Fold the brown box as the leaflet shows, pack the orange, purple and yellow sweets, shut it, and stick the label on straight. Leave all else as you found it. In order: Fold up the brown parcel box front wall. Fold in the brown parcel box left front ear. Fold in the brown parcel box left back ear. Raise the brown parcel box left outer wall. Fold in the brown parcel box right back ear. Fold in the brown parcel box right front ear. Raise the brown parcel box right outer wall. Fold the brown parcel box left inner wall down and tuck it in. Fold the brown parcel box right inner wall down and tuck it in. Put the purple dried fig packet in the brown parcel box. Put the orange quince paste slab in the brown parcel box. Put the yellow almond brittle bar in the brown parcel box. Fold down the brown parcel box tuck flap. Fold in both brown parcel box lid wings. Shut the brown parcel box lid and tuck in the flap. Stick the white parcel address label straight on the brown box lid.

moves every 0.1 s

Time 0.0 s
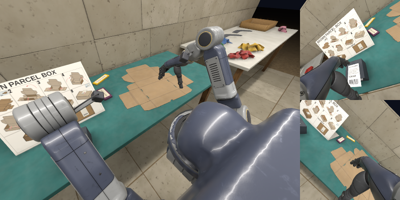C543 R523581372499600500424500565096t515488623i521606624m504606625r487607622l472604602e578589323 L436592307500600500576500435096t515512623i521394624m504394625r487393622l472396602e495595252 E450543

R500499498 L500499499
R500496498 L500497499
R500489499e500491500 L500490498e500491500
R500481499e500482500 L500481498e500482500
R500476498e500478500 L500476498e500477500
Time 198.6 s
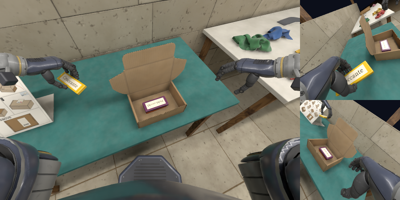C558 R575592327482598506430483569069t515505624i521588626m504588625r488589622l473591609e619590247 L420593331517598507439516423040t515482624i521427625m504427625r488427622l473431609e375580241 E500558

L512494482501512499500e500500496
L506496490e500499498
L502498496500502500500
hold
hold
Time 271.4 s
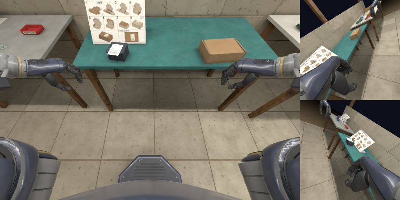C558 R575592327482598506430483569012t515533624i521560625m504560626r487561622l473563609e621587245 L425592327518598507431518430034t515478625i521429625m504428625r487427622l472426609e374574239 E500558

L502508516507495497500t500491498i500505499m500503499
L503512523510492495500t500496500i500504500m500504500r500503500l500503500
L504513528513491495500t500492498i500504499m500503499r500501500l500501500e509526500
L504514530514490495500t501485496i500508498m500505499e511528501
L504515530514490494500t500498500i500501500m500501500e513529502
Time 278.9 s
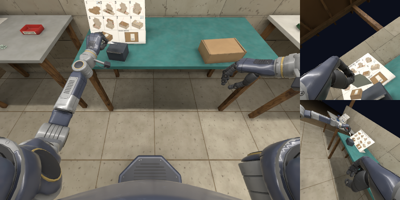C558 R575592327482598506430483569012t515533624i521560625m504560626r487561622l473563609e621587245 L437600411516550585491587451000t514460624i521451625m505447624r488453620l472451609e409612281 E500558

hold
hold
Ri500501500
Rt514505500i501514502m500505502r500501500 Lt504486495i499503499
Rt538521492i503543498m499522505r499512503l498505500
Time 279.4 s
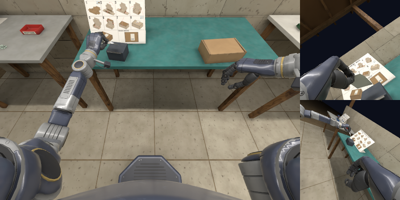C558 R575592327482598506430483569014t517534624i521563626m504561626r487561622l473563609e621587245 L437600411516550585490587451000t514460624i521451625m505447624r488453620l472451609e409612281 E500558

Rt549538477i504561488m499563498r497542502l494518500
Rt537552462i505565473m500579482r496567488l487543490
Rt506554456m501568471r497563478l489549481
Rt492536470i502522482r499539479l493540477 Lt504487495i500505498m500504498
Rt489516487i500508492l498519485
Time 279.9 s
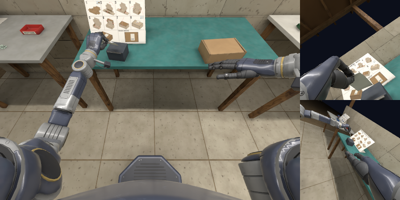C558 R575592327482598506430483569032t563599577i527640601m504650606r483635607l460614594e621587245 L437600411516550585490587451000t515460624i521450626m505447624r488454620l472451609e409612281 E500558

Rt492505498i500504496r499509492l500509491
Rt496502499r499506493 B499500500
B490500500
B476500500
B461500500
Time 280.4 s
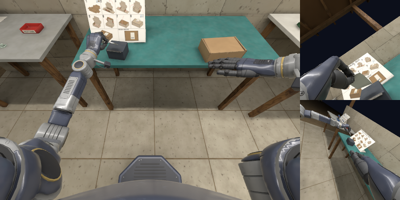C559 R575592326482598505430483569030t556604574i527644597m504653602r482644597l460623585e621586242 L437601410516550585490586450000t515460624i521450625m504447624r488453620l472451609e409612278 E500558

B453500500
B454500500
L500500500m500505497 B464500500
B480500500
B495499500
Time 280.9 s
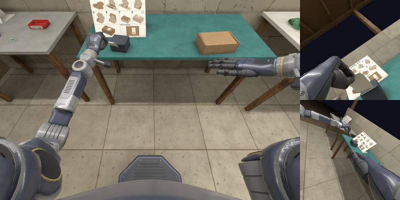C558 R575591328482598507430482569030t556604574i527644597m504653602r482644597l460623585e621587247 L437599412516549585490587452000t515460624i521450625m504448623r488454620l472451609e409612283 E500558

B504495501
B507489501
B509483501
B511478502
B513473503
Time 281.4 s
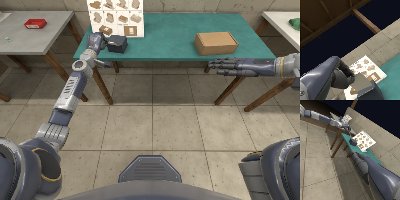C558 R575591327482598506430483569030t556604574i527644597m504653602r482644597l460623585e621587245 L437600411516550585491587451000t515460624i521450625m504448623r488454620l472451609e410612281 E500558

B516468503
B520463504
B522458504
B524454505
B526450505
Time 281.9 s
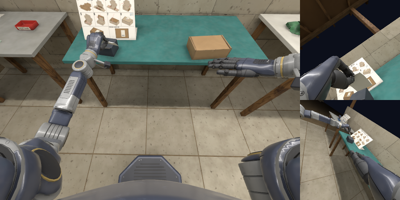C558 R575592327482598506430483569030t556604574i527644597m504653602r482644597l460623585e621587245 L437601411516550585491587451000t515460624i521450625m504448623r488454620l472451609e410612281 E500558

B528447505
B529444505
B530442506
B532439506
B533437506
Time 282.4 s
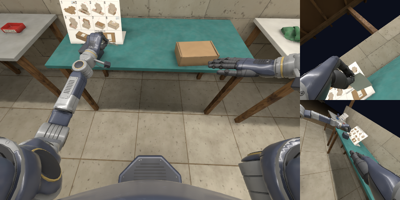C558 R575591327482598506430483569030t556604574i527644597m504653602r482644597l460623585e621587245 L437600411516550585491587451000t515460624i521450625m504448623r488454620l472451609e410612281 E500558

B533436506
B534436507
B534436507
B533436506
B533436506
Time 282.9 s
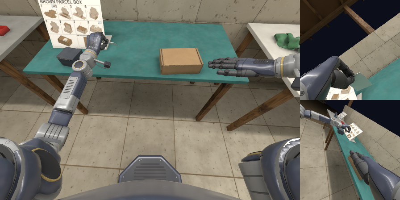C558 R575592327482598506430483569030t556604574i527644597m504653602r482644597l460623585e624587247 L437600411516550585490587451000t515460624i521450625m504448623r488454620l472451609e413612282 E500558

B533438506
B532440506
B530442506
B529445506
B527448505
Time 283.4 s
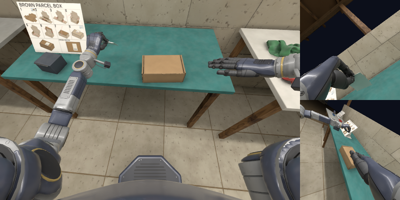C558 R575592327482598506430483569030t556604574i527644597m504653602r482644597l460623585e623587246 L437600411516550585490587451000t515460624i521450625m504448623r488454620l472451609e412612282 E500558

B525451504
B523455504
B521460504
B518465504
B516470503
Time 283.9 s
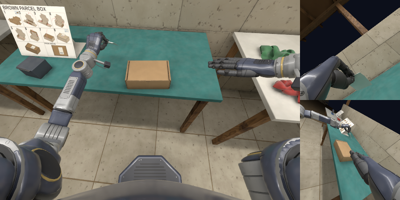C559 R575592327481598506430483569030t556604574i527644597m504653602r482644597l460623585e620587244 L437600411516550585490587451000t515460624i521450625m504448623r488454620l472451609e408612280 E500558

B513474503
B511479502
B508485501
B505491501
hold
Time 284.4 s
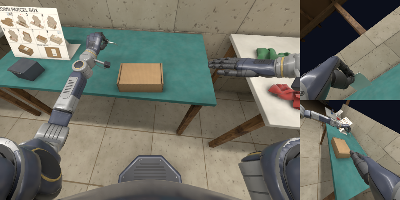C559 R575592327481598506430483569030t556604574i527644597m504653602r482644597l460623585e620587244 L437600411516550585490587451000t515460624i521450625m504448623r488454620l472451609e408612280 E500558

hold
hold
hold
hold
R493507509500497500500 L510499492499499499500
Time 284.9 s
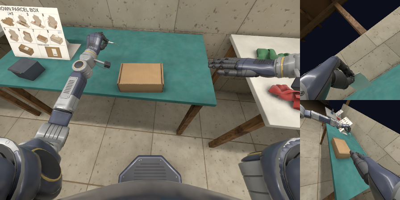C558 R575592327482598506430483569030t556604574i527644597m504653602r482644597l460623585e621587245 L437600411516550585490587451000t515460624i521450625m504448623r488454620l472451609e409612281 E500558

R484514519501494501500 L521498484499497498500
R477521528502491501500 L530498478499496498500t505486495i499503498
R473525533502489501500 L537499473498496497500e492496496
R472527536502488501500 L539500471497495496500e500501498
R472527536502488501500 L540500471497495496500e507506500
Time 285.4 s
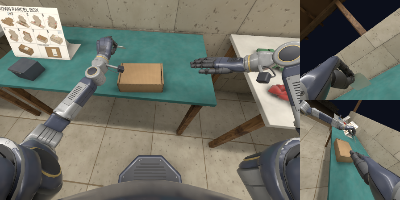C558 R564602340479598505421480558030t556604574i527644597m504653602r482644597l460623585e617591261 L452600401513552585497586448000t515460624i521450625m504448623r488454620l472451609e404610278 E500558

R471527536502489501500 L540499471497495497500e513509502
R471527536502489501500 L540499471497495497500
R471526537503489501500e479501541 L540499472497495497500
R471526537503489502500e476499541 L540499472498495497500
R471526536502488502500e472497542 L539498472498495497500
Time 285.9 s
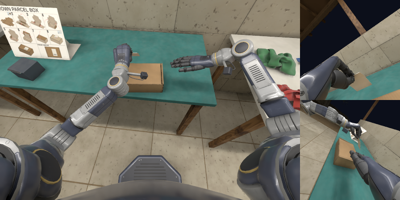C558 R547619363476597502410477536030t556604574i527644597m504653602r482644597l460623585e606592284 L476600384508556583509582444000t515460624i521450625m504448623r488454620l472451609e414616279 E500558

R472525535502489501500 L538498472498496497500
R476521530503491501500 L532499476498496497500
R481516523502493501500 L524499481498497498500
R490508512 L513499489
R497502503501499500500 L504499496
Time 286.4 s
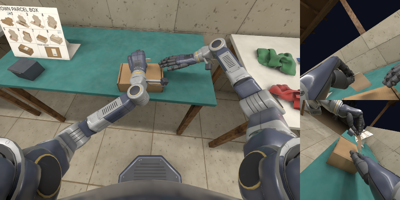C559 R536629377474596500406474521030t556604574i527644597m504653602r482644597l460623585e592590300 L491600373505558581516580442000t515460624i521450625m504448623r488454620l472451609e425619283 E500558

hold
hold
hold
R499499499 L500502497498502503500
L501505494497504506500
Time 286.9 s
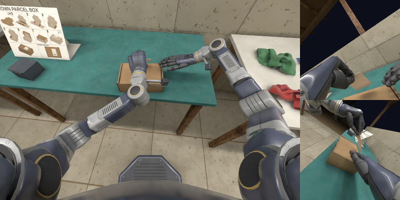C558 R536629377473596501406474521030t556604574i527644597m504653602r482644597l460623585e592590300 L491600372505559580514579441000t515460624i521450625m504448623r488454620l472451609e425619283 E500558

L501509494497504507500
L500513495497503506500e493498498
L500515497497502504500e495499497
L499516498497501501500e499502495
L499517497496500500500
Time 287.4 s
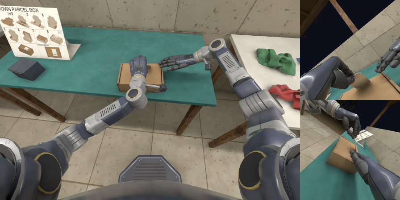C558 R536630377473596501406474521030t556604574i527644597m504653602r482644597l460623585e592590300 L491607371504564577504577436000t515460624i521450625m504448623r488454620l472451609e423619280 E500558

L499516496495500500500
L500515495493500501500
L500515494492499501500
L500514492491499500500
L500513491491499500500
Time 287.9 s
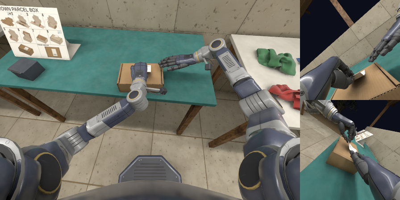C558 R536629377473596501406474521030t556604574i527644597m504653602r482644597l460623585e592590300 L491616368502572569504569427000t515460624i521450625m504448623r488454620l472451609e424621278 E500558

L499511492492500500500
L499509494493500501500
L500505496
Lt503486495
hold
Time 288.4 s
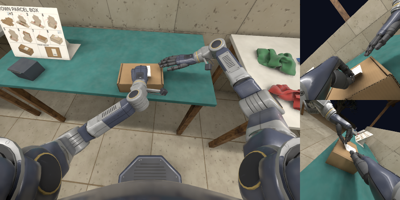C558 R536629377474596501406474521030t556604574i527644597m504653602r482644597l460623585e592590300 L491621365501580560503560420000t516461624i521450625m504449623r487452621l472451609e424621278 E500558

L499499499
Lm500502499r501503499
hold
hold
hold
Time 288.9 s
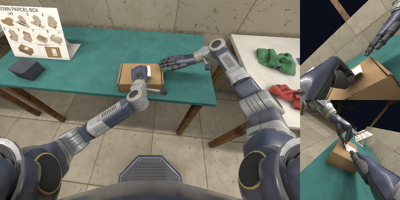C558 R536629377473596501406474521030t556604574i527644597m504653602r482644597l460623585e592590300 L491621365501580560503560420000t516461624i521450625m504449623r488452621l472451609e424621278 E500558

hold
L500496501502500499500
L500492503505500499500
L499489505508500499500
L499487506509501499500
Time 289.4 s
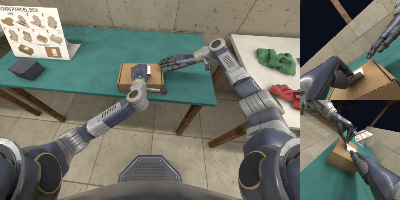C558 R536629377474596501406474521030t556604574i527644597m504653602r482644597l460623585e592590300 L491618367502576565504565424000t516460624i521450625m504449623r488454620l472451609e424621278 E500558

L500486506509501499500t502486495r500499500e496497503
L500485505508500500500
L499484504507500500500
L499483503506501499500
L499483501505501499500
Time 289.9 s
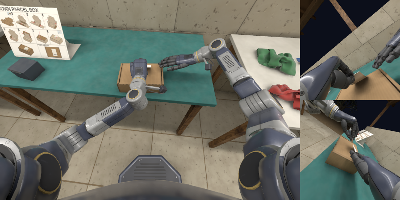C558 R536629377473596501406474521030t556604574i527644597m504653602r482644597l460623585e592590300 L491610370504566575504575434000t516460624i521450625m504448623r488453621l472451609e423620280 E500558

L499483500504500500500
L500483500
L500483499
L500485498
L499489498501500500500
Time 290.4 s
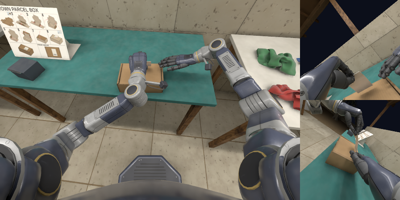C558 R536629377473596501406474521030t556604574i527644597m504653602r482644597l460623585e592590300 L491601371504563577504577437000t516460624i521450625m504448623r488453621l472451609e423618283 E500558

L499497497503503503500t501487495r500499500
L499505497504506505500e488500492
L498511497504506505500e487501489
L498515498504505505500
L499517498
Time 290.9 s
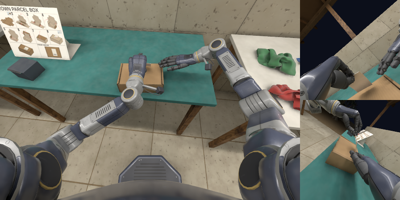C558 R536629377473596501406474521030t556604574i527644597m504653602r482644597l460623585e592590300 L491604370505559581493581442000t516460624i521450625m504448623r488452621l472451609e418618279 E500558

L500517499499501501500
R500499499 L500516497496500500500
L499515496494499500500
L499515495493499501500
L500516494493500501500
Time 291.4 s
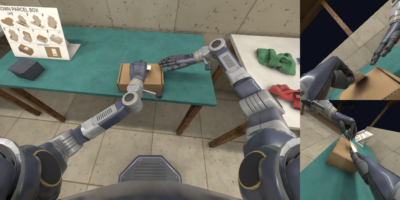C558 R536629377473596501406474521030t556604574i527644597m504653602r482644597l460623585e592590300 L491612369505563577492577437000t516460624i521450625m504448623r488452621l472451609e419620275 E500558

L499515492491500501500
L499513491490499501500
L500510492492499501500
L500508494494500501500t500487495r500499500
L499505496496500500500
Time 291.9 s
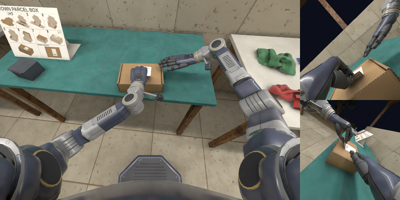C558 R536629377473596501406474521030t556604574i527644597m504653602r482644597l460623585e592590300 L491620365503575566491566425000t516460624i521450626m504448623r488452621l472451609e419621275 E500558

hold
hold
hold
hold
R492501498
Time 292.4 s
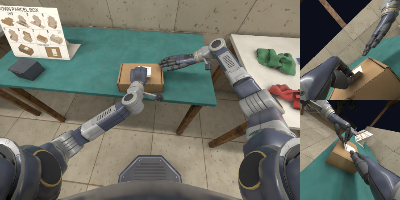C558 R536629377474596501406474521030t556604574i527644597m504653602r482644597l460623585e592590300 L491621364503576565491565424000t515460624i521449626m504449623r488450621l472451609e419621275 E500558

R484502497
R476504497
R472505496e492503504
R471505496e492502504 Lt500488496r500502499
R473505496
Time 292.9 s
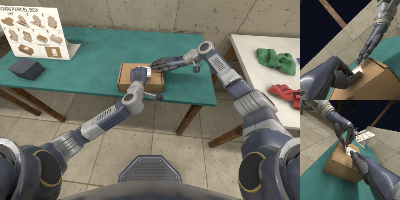C558 R522632376474596500406474521030t556604574i527644597m504653602r482644597l460623585e589592302 L491621364503576565491565424000t515460624i521449626m504449623r488451621l472451609e419621275 E500558

R478506497
R482507498
R488508499
R493509499
R498508499
